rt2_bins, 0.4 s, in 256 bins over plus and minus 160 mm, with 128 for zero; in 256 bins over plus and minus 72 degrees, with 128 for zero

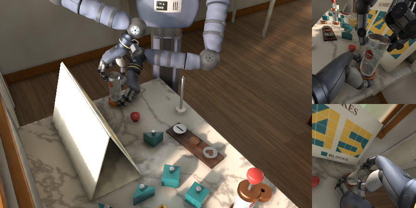R 446 -203 133, 1 0 -100, 22 -97 0, 43, tips 15 16 124, 24 75 125, 6 75 125, -10 43 56, -22 42 51. L 444 -198 18, 40 -63 -67, -86 -50 -5, 58, tips 16 -10 125, 24 -84 126, 6 -83 125, -10 -43 56, -22 -42 51. Base. Camera 1362 24 787, -76 -5 -65, -6 100 0

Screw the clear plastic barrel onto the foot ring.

0 128 128 128 128 128 115 180 128 128 128 128 128 128 128 128 128 128 128 128 128 128 128 128 128 128 128 128 128 139 128 128 128 128 128 128 128 128 128 128 128 128 128 128 128 128 128 128
